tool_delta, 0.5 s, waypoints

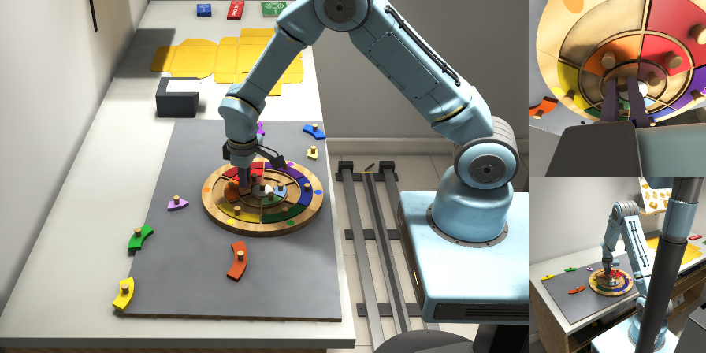R -48 795 1086, 0 100 1, 33 0 94, 12. Base. Camera 859, 0 58 81, 100 0 0

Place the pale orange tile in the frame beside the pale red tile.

R500499512500500500488 B500500500
